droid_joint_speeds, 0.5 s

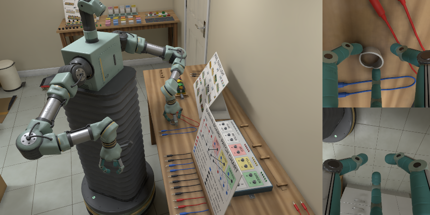R joints 15 74 -30 131 105 -111 157, 303 -384 107, -2 -2 -100, 29 -96 1, 35, tips 0 -25 147, 22 13 147, -22 13 147. L joints 69 30 -103 112 -153 102 119, 409 142 20, 8 16 -98, 44 88 17, 55, tips 0 36 146, 31 -18 147, -31 -18 147. Torso joints 433. Base. Camera 838 -1031 1016, -33 74 -58, 93 37 -4

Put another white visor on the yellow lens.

[0.00, 0.00, 0.00, 0.00, 0.00, 0.00, 0.00, 0.75, 0.000, 0.000, 0.000, 0.000, 0.000, 0.000, 0.000, 0.000, 0.000, 0.00, 0.00, 0.00, 0.00, 0.00, 0.00, 0.00, 0.68, 0.000, -0.011, -0.001, -0.009, 0.007, 0.000, 0.011, 0.006, 0.000, 0.000, 0.000, 0.000, 0.000]
